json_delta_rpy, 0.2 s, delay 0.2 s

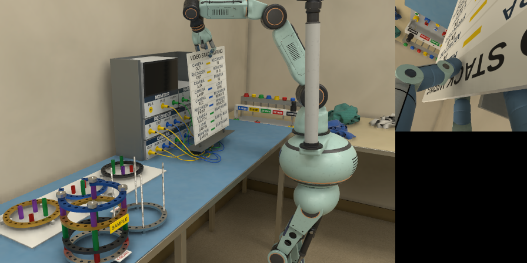R 469 76 467, -1 -59 -81, 100 -1 -1, 3, tips 0 -7 145, 9 6 147, -8 6 147. Base. Camera -363 1648 606, 47 -84 -28, -87 -49 0

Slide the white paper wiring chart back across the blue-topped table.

{"arm": {"position": {"x": -0.8, "y": 0.6, "z": 1.6}, "grip": 0.06}}
